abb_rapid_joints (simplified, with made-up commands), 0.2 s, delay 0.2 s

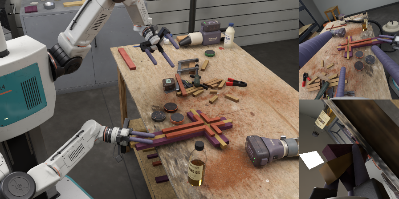R joints 58 -4 76 100 -62 93 153, 478 324 35, 85 53 -2, 1 -6 -100, 28. L joints 151 20 -89 123 132 -132 75, 322 599 243, 90 -27 -34, -30 -95 -5, 116. Torso joints 667. Camera 1119 -342 860, -58 59 -56, 72 69 -1
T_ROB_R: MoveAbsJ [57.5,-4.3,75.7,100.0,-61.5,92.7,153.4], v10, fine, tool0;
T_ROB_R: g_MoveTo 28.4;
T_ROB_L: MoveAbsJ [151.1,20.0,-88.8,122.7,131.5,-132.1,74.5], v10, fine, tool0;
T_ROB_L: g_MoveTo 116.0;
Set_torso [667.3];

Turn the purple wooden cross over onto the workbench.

T_ROB_R: MoveAbsJ [56.1,-3.8,74.4,98.3,-63.7,90.3,159.5], v40, fine, tool0;
T_ROB_R: g_MoveTo 68.6;
T_ROB_L: MoveAbsJ [151.0,20.1,-88.8,122.7,131.5,-132.1,74.5], v10, fine, tool0;
